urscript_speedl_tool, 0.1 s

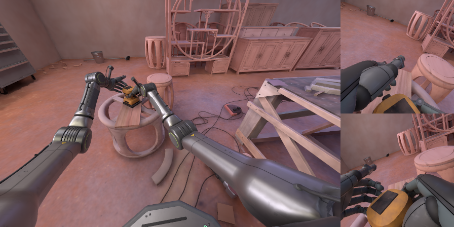R -289 415 736, -81 57 15, 18 -2 98, 64, tips 17 14 148, 25 97 149, 5 95 149, -14 97 145, -33 93 130. L -302 388 765, 69 64 33, 53 -14 -84, 0, tips 76 -113 95, 27 -96 125, 5 -100 132, -16 -93 126, -38 -82 108. Camera 899, 0 63 77, 100 0 0

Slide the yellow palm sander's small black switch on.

speedl(in_tool([0.000, 0.000, 0.000, 0.00, 0.00, 0.00]), a=5) # right
rq_move(144) # right
set_thumb([0.000, 0.000, 0.000]) # right
set_index([0.000, 0.000, 0.000]) # right
set_middle([0.000, 0.000, 0.000]) # right
set_ring([0.000, 0.000, 0.000]) # right
set_little([0.000, 0.000, 0.000]) # right
speedl(in_tool([-0.022, 0.014, 0.033, 0.00, 0.00, 0.00]), a=5) # left
rq_move(255) # left
set_thumb([0.000, 0.000, 0.000]) # left
set_index([0.000, 0.000, 0.000]) # left
set_middle([0.000, 0.000, 0.000]) # left
set_ring([0.000, 0.000, 0.000]) # left
set_little([0.000, 0.000, 0.000]) # left
